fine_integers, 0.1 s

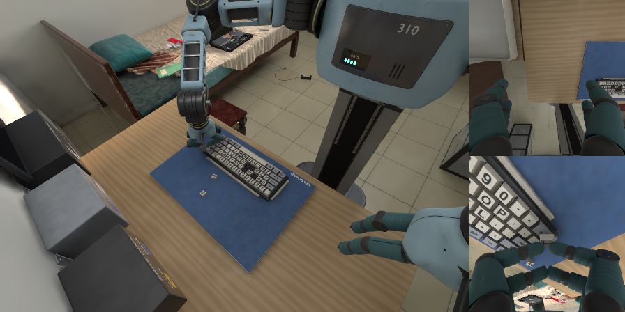R 417 -343 50, -15 -20 -97, 79 -62 1, 5, tips 19 -11 109, 19 11 110, -19 6 107, -19 -6 107. L 524 211 296, 0 0 -100, 0 -100 0, 112, tips 19 66 131, 19 -66 131, -19 -66 131, -19 66 131. Base. Camera 682 110 606, -40 -47 -79, -68 73 -9
41654,-34338,4985,27007,13151,-3479,504,1856,-1057,10930,1857,1067,10956,-1857,640,10696,-1857,-575,10685,52386,21115,29630,-31407,-5,42,11170,1857,6610,13104,1857,-6608,13104,-1857,-6608,13104,-1857,6614,13101,0,0,0

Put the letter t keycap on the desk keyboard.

40417,-29980,5022,30186,5448,-4054,0,1854,-564,10622,1857,273,10437,-1857,353,10466,-1857,-240,10447,52353,21110,29614,-31421,-7,50,11170,1857,6610,13104,1857,-6608,13104,-1857,-6608,13104,-1857,6614,13101,-6,-6,3
